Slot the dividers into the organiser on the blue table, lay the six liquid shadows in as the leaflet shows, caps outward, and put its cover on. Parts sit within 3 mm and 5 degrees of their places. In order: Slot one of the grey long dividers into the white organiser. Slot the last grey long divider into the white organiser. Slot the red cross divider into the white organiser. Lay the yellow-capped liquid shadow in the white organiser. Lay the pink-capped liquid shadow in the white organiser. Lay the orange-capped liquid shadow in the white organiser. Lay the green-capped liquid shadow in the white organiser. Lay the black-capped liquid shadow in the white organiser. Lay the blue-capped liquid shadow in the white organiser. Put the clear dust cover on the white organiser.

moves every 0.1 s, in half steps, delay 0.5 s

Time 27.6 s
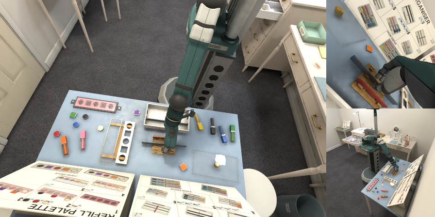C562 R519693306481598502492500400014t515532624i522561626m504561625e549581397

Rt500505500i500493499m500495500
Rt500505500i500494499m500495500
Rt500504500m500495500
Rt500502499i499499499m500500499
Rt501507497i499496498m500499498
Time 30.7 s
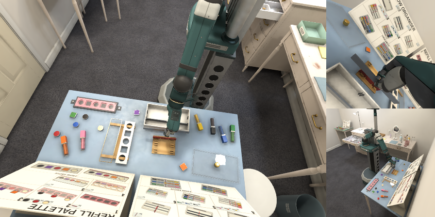C562 R521680322479598498492496400000t515540624i521552625m504554624e550562407

R499506515
hold
R499500502500500500500
hold
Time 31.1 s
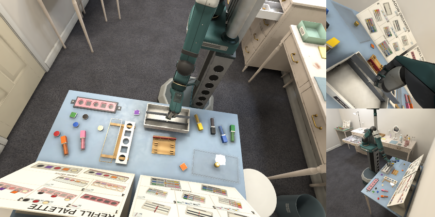C562 R524680341476597494490491401000t515540624i521552625m504554624e551554414

hold
hold
hold
R500510500
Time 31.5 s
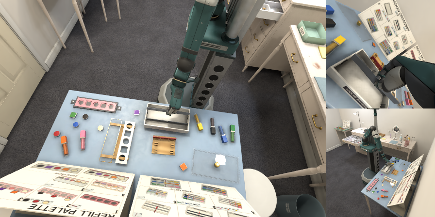C562 R524681345476597494490491401000t515540624i521552625m504554624e551553414

R500518500499500502500
R501518498
R501512498
R500510500
R500510500500500500500
R503506499
R507502499500498500500
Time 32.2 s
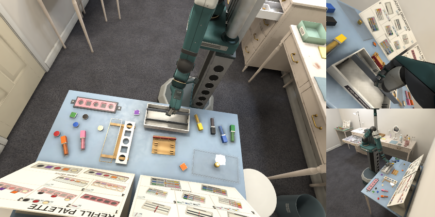C562 R524683345475597494490491401000t515540624i521552625m504554624e550554413

R507500499
hold
R501502503499502497500
R501504507500506496500
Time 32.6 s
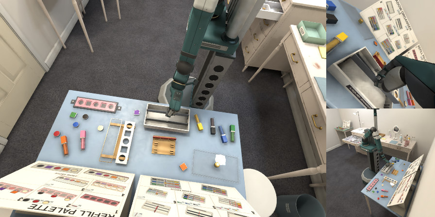C562 R524685344475597493490491401000t515540624i521552625m504554624e549556412

R501506507499508493500
R499506506499508493500
Rt501512496m500497499
R499502502
